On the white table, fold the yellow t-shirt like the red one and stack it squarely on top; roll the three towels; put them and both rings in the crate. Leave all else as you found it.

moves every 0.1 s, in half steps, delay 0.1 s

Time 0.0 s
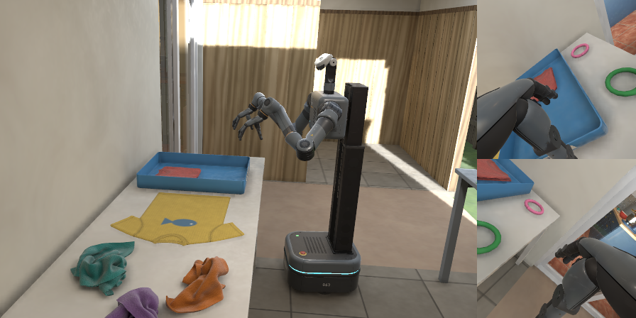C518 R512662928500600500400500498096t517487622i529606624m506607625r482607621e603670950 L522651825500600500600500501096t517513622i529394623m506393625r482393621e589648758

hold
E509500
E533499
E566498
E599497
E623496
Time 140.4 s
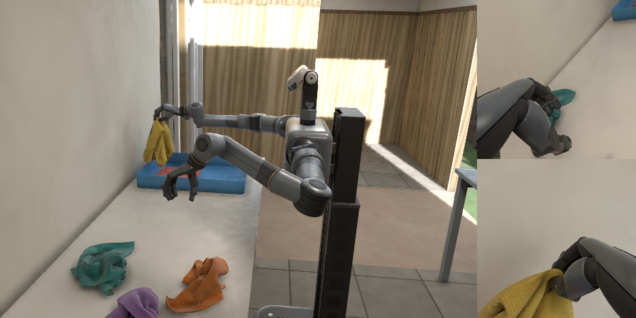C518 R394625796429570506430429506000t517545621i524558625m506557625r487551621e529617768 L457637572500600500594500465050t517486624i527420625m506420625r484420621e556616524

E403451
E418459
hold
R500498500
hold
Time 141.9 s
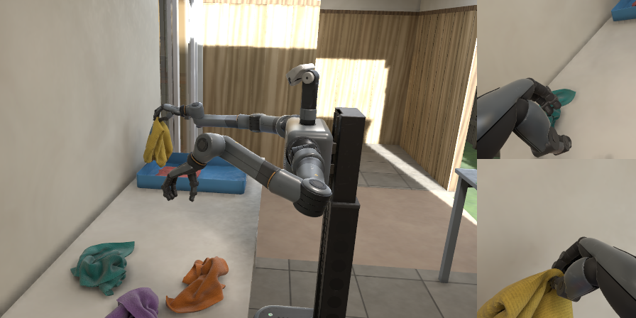C518 R394625796429570506430429506000t517545621i524558625m506557625r487551621e528617768 L457637572500600500594500466050t517486624i527420625m506420625r484420621e556616524

hold
hold
hold
hold
hold
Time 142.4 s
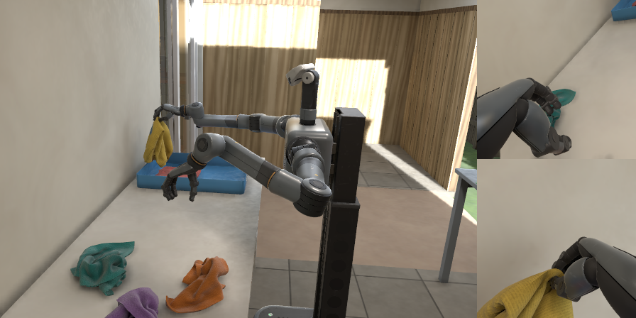C518 R394625796429570506430429506000t517545621i524558625m506557625r487551621e528617768 L457637572500600500594500466050t517486624i527420625m506420625r484420621e556616524

hold
hold
hold
hold
hold
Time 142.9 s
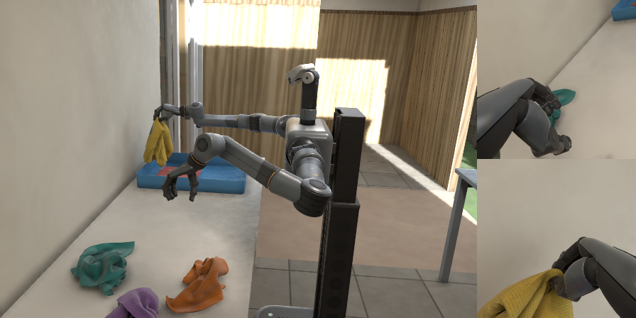C518 R394625796429570506430429506000t517545621i524558625m506557625r487551621e528617768 L457637572500600500594500466050t517486624i527420625m506420625r484420621e556616524

hold
hold
hold
hold
hold
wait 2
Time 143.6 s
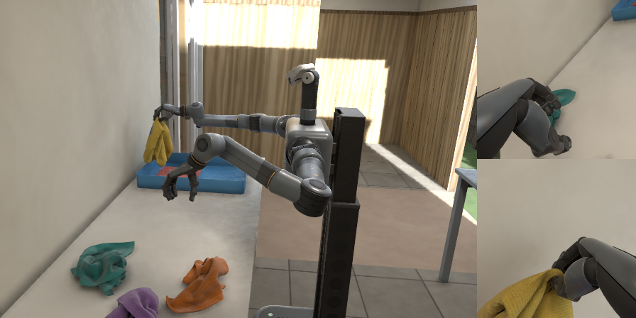C518 R394625796429570506430429506000t517545621i524558625m506557625r487551621e528617768 L457637572500600500594500466050t517486624i527420625m506420625r484420621e556616524

Re506484506
hold
Re506482506
Re504480507
hold
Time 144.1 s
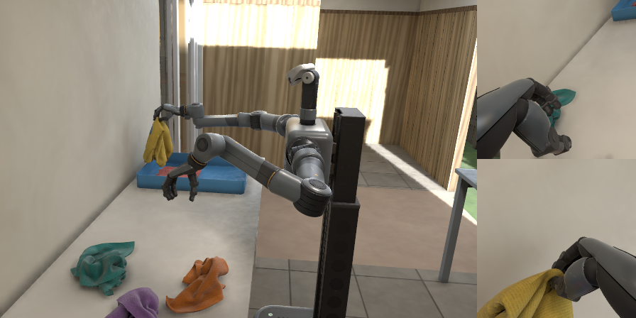C518 R394625796429570506430429506000t517545621i524558625m506557625r487551621e529614769 L457637572500600500594500466050t517486624i527420625m506420625r484420621e556616524

Re507488503
hold
Re507486503
hold
hold
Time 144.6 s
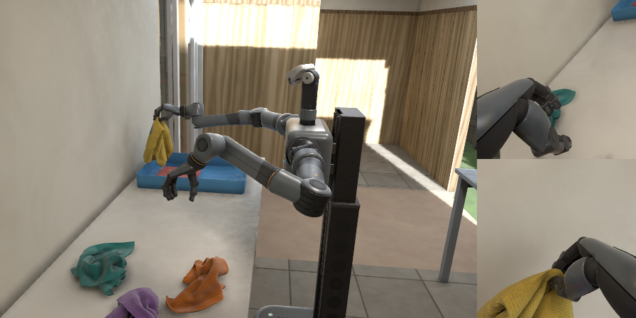C518 R394625796429570506430429506000t517545621i524558625m506557625r487551621e531610770 L457637572500600500594500465050t517486624i527420625m506420625r484420621e556616524

hold
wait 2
R510496479500500493500
R521492460498500487500e531470518
R528488452499500484500e535510517 Le498498501
R531494448501498483500e526518514
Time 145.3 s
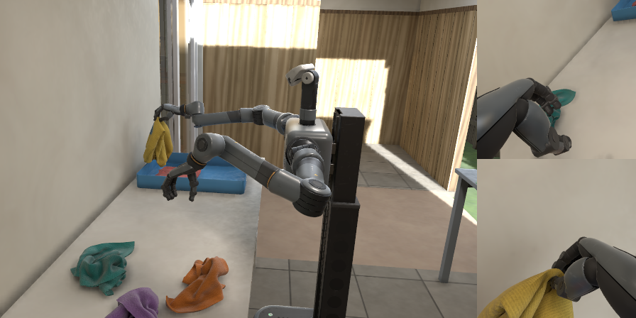C518 R396624792432573506427432507000t517545621i524558625m506557625r487551621e534607772 L457637573500600500594500466050t517486624i527420625m506420625r484420621e556616524

R528496452501498483500e525494512
R524490457499500484500e520476508
R527494453497500485500e516476506
R526488452497500485500
R527490453499500484500
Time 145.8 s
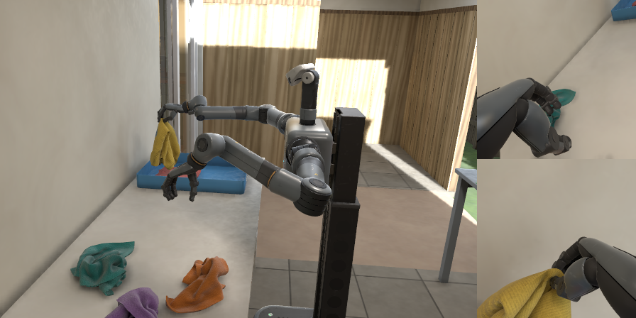C518 R404623780444583505418444507000t517545621i524558625m506557625r487551621e540606774 L457637572500600500594500465050t517486624i527420625m506420625r484420621e556616524

R527490453499500484500
R527494453499500484500
R527492453499500484500
R525490455499500484500
R524490453497498485500
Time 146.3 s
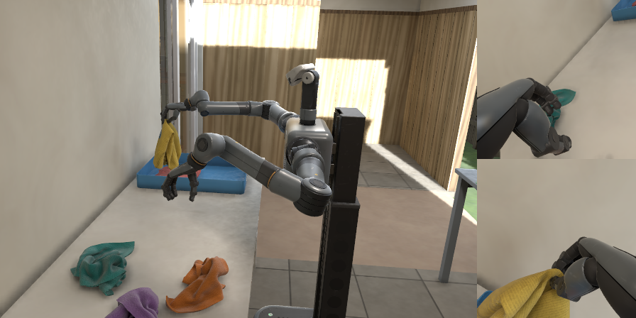C518 R410621768455589505411455508000t517545621i524558625m506557625r487551621e543601775 L457637572500600500594500466050t517486624i527420625m506420625r484420621e556616524

R526492452496498483500
R527492453498500482500
R528492455499500484500
R525492455499500484500
R526496459499500484500
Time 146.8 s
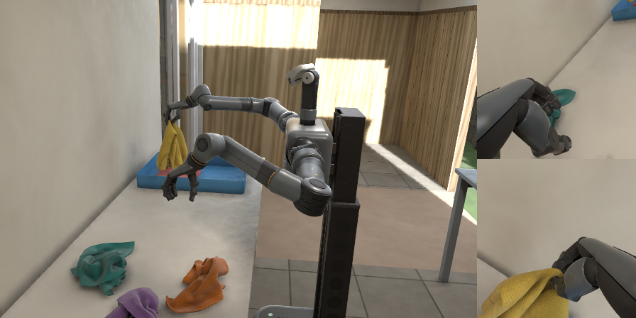C518 R419619755470595503405470509000t517545621i525558625m506557625r487551621e543598775 L457637572500600500594500466050t517486624i527420625m506420625r484420621e556616524

R528496462498500487500
R528498467498500487500
R528496467497500485500i498479491
R530498466497500485500
R528498467498500487500e498484497
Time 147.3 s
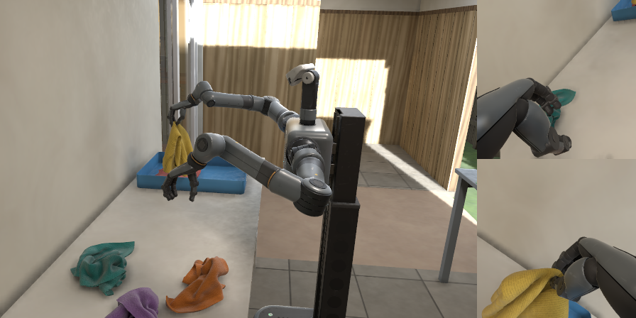C518 R427618745483599502402483509000t517545621i524558625m506557625r487551621e542596774 L457637572500600500594500466050t517486624i527420625m506420625r484420621e556616524

R528498467500498486500e495486496
R528498467499498484500
R527498465497500485500
R527498465498500487500
R528498467498500487500
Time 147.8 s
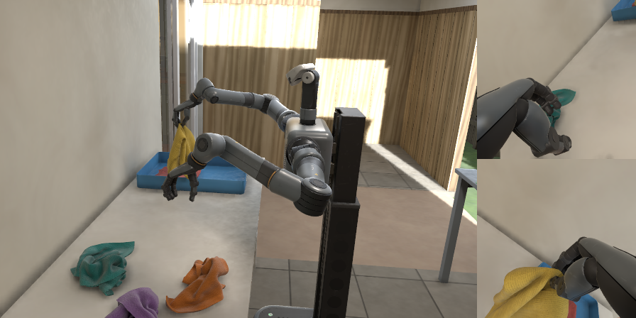C518 R435618736496600500400496509000t517545621i524558625m506557625r487551621e541593773 L457637572500600500594500466050t517486624i527420625m506420625r484420621e556615524

R528498467499500484500
R528498467499500484500
R527498465498500487500
R528498467498500487500
R528498467497500485500
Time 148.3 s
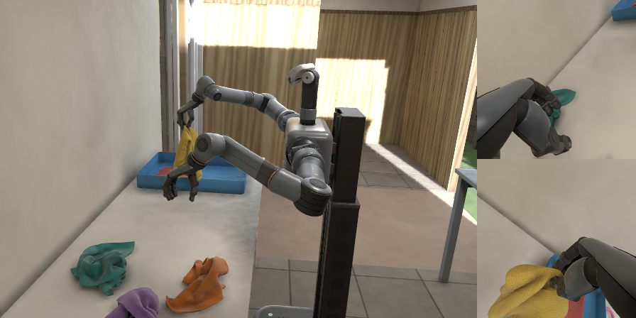C518 R443618726509600499401509509000t517545621i524558625m506557625r487551621e538592772 L457637572500600500594500466050t517486624i527420625m506420625r484420621e556615524

R528498467497500485500
R527498468498500487500
R516498480
R507500493501500497500
hold
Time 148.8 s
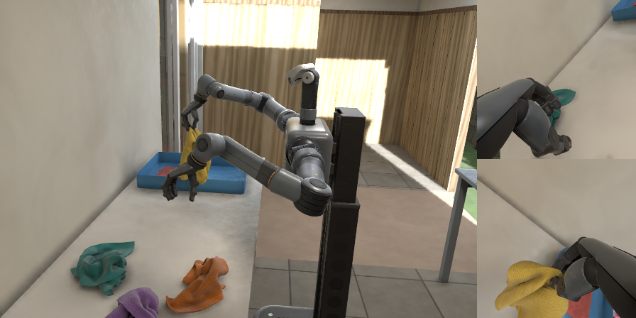C518 R450617718520598498402520509000t517545621i524558625m506557625r487551621e535592770 L457637572500600500594500466050t517486624i527420625m506420625r484420621e556615524

hold
R498500501499500498500
E502501
R500498500 E518505
E545513
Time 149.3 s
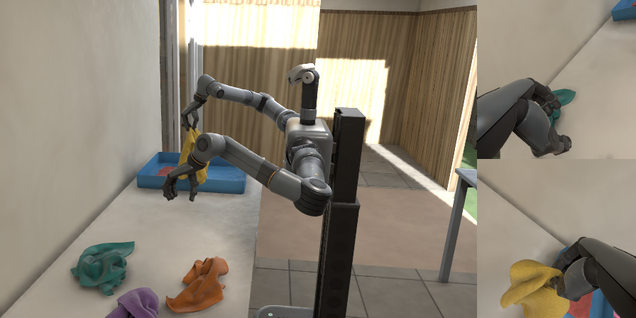C518 R450617719521598498403521509000t517545621i524558625m506557625r487551621e534592770 L457637572500600500594500466050t517486624i527420625m506420625r484420621e556615524

E569519
E575521
E558516
hold
hold
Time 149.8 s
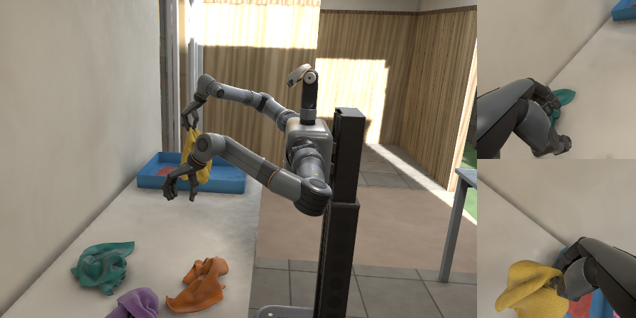C518 R450617718521598498403521509000t517545621i524558625m506557625r487551621e534592770 L457637572500600500594500466050t517486624i527420625m506420625r484420621e556615524

hold
hold
hold
hold
hold
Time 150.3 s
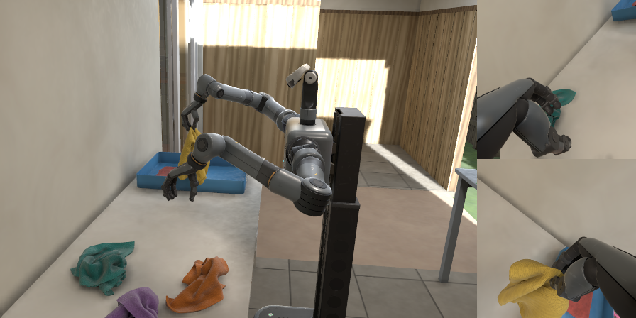C518 R450617719521598498403521509000t517545621i524558625m506557625r487551621e534592770 L457637572500600500594500466050t517486624i527420625m506420625r484420621e556615524

hold
hold
hold
hold
hold
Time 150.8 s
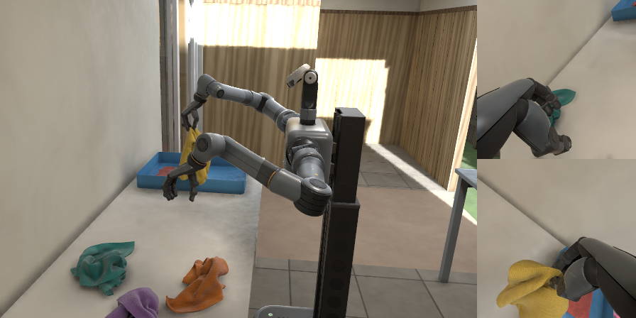C518 R450617718521598498403521509000t517545621i524558625m506557625r487551621e534592770 L457637572500600500594500466050t517486624i527420625m506420625r484420621e556615524

hold
R486504485500500502500
R472506470
R464508463501500504500
R464506463
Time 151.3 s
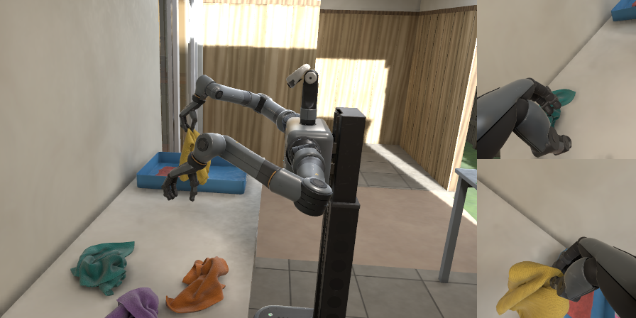C518 R447618716520598498402520509000t517545621i524558625m506557625r487551621e531593769 L457637573499600500594500465050t517486624i527420625m506420625r484420621e556615524

R466506463499500504500
R469506464499500504500
R467508467501500504500
R467508465501500504500
R466506463499500504500
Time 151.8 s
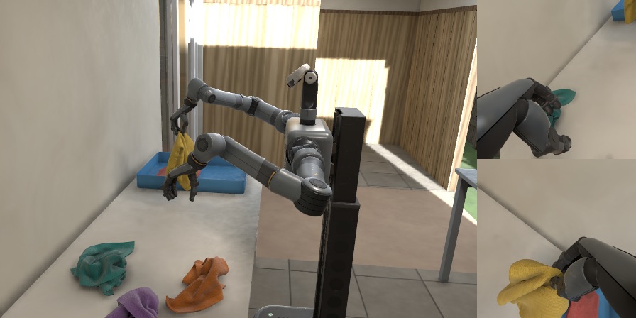C518 R438620706517599499402517509000t517545621i524558625m506557625r487551621e520595762 L457637572499600500594500466050t517486624i527420625m506420625r484420621e556615524

R467506465499500504500
R467506465501500506500
R467506465
R467508465501500504500
R467508465499500504500
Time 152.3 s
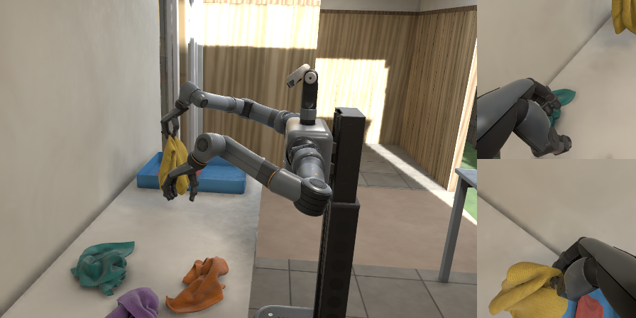C518 R429622696513599499401513509000t517545621i524558625m506557625r487551621e512597754 L457637572499600500594500466050t517486624i527420625m506420625r484420621e556615524

R467508465499500504500
R467506467499500504500
R467506465501500504500
R469506466501500504500
R475510475
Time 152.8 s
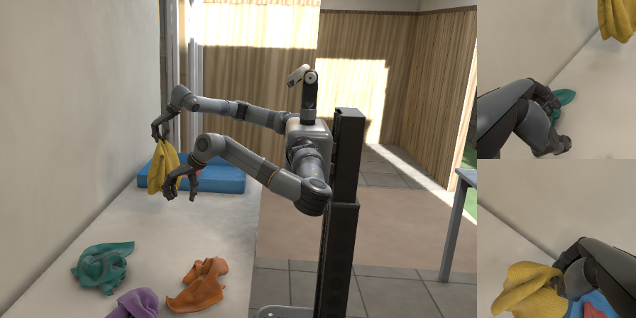C518 R419624687510599499401510509000t517545621i524558625m506557625r487551621e504598745 L457637572499600500594500466050t517486624i527420625m506420625r484420621e556615524

R483512488
R486512493
R488512493
R488514493
R487514491500500502500
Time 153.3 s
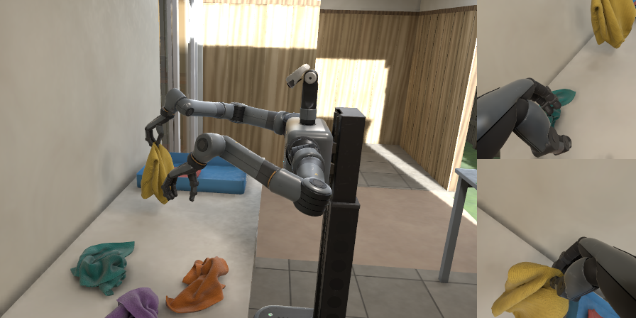C518 R414627682509600499401509509000t517545621i524558625m506557625r487551621e501599740 L457637572499600500594500466050t517486624i527420625m506420625r484420621e556615524

R487512491
R488512493
R488512493
R488514493
R487514491
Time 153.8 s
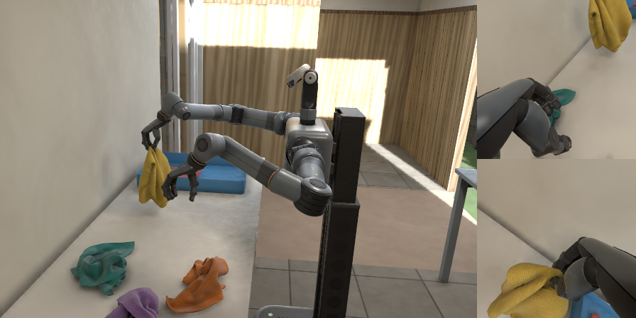C518 R411631680508600500401508509000t517545621i524558625m506557625r487551621e500601736 L457637572500600500594500466050t517486624i527420625m506420625r484420621e556615524

R488514493
R496514493
R503516497
R508518498
R508520498
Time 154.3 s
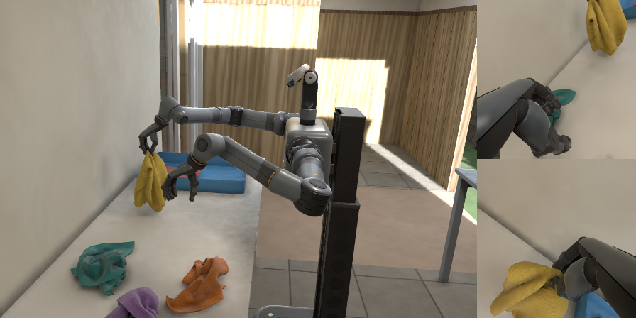C518 R409635678508600500401508509000t517545621i524558625m506557625r487551621e499602734 L457637572500600500594500466050t517486624i527420625m506420625r484420621e556615524

R507520496e504502507
R505520497
R507518496
R507516496
R504512499
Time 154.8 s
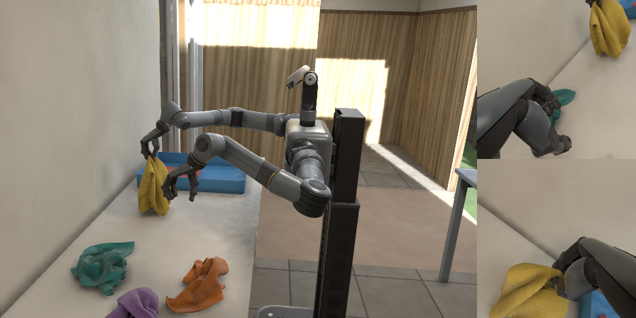C518 R411641677508600499401508509000t517545621i524558625m506557625r487551621e499604736 L457637572499600500594500466050t517486624i527420625m506420625r484420621e556616524

R502504500
hold
hold
hold
R514512499
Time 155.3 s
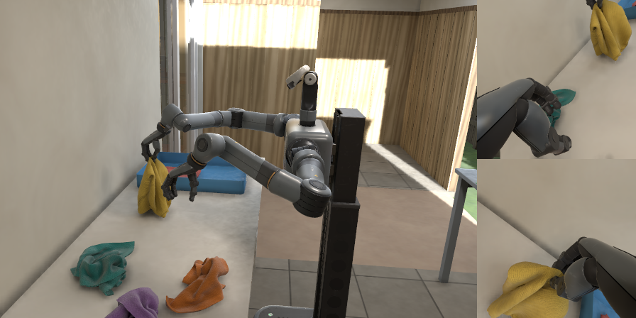C518 R411642677508600500401508509000t517545621i524558625m506557625r487551621e499605736 L457637572500600500594500466050t517486624i527420625m506420625r484420621e556616524

R526526498
R531532499500500502500
R531532499
R533532498500500502500
R532532496499500502500
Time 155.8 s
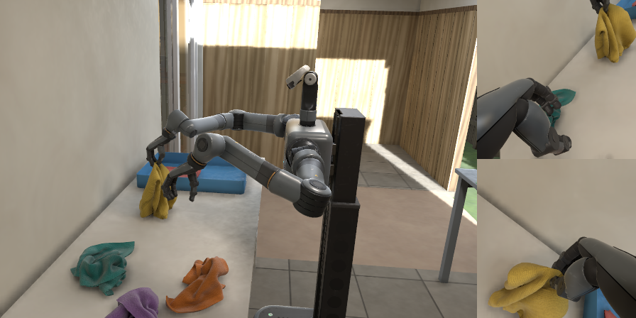C518 R417648676507600500401507509000t517545621i524558625m506557625r487551621e502608741 L457637572500600500594500465050t517486624i527420625m506420625r484420621e556616524

R530532497499500502500
R531532499500500502500
R532532496500500502500
R532532496500500502500
R530532497500500502500
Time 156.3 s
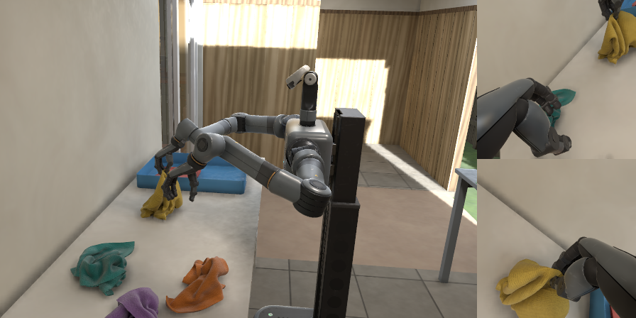C518 R426657675505600499401505509000t517545621i524558625m506557625r487551621e505613746 L457637572500600500594500465050t517486624i527420625m506420625r484420621e556616524

R530532497500500502500e512508516
R531532499500500502500
R531532499500500502500
R532532496500500502500
R533534498500500502500
